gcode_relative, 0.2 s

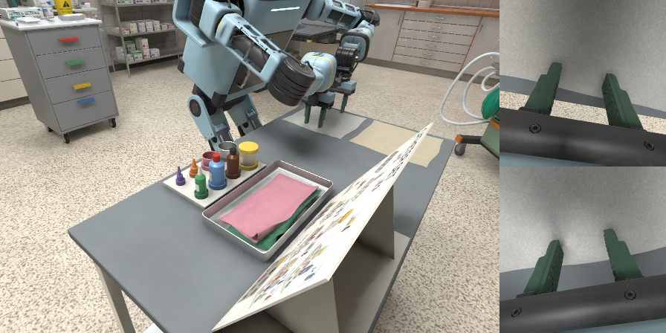R 305 35 19, 0 -1 -100, 100 0 0, 46. L 308 228 20, 0 1 -100, -100 1 0, 46. Base. Camera 744 -927 472, -51 67 -54, 78 62 3

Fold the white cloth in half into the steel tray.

T1 G91 G1 X-0.1 Y0.0 Z-5.3
T2 G91 G1 X0.4 Y0.1 Z-5.3
